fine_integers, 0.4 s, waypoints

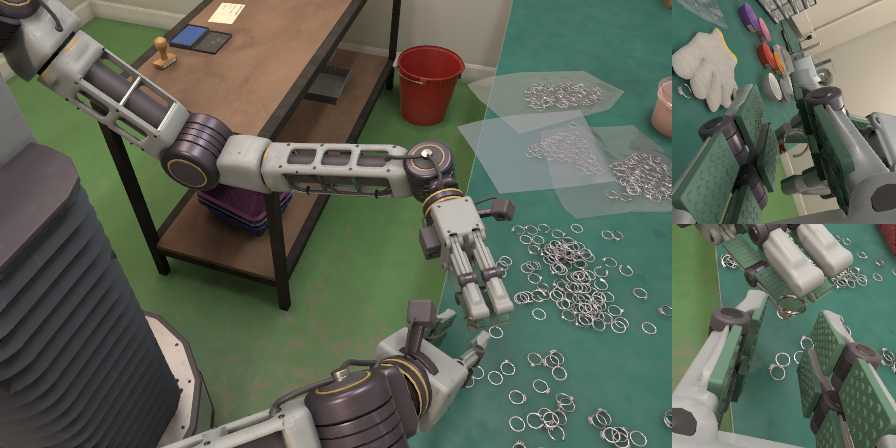R 777 64 142, 31 79 -53, 93 -37 0, 34. L 805 121 146, 50 -86 -10, -6 -16 99, 22. Camera 743 -287 700, -21 64 -74, 95 32 0
77739,6399,14165,-19528,-13216,-10756,3374,80505,12147,14552,16672,3281,4941,2216

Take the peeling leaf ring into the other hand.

78151,7577,13350,-19536,-13135,-10761,3374,80548,12154,14589,16747,3259,5017,1681
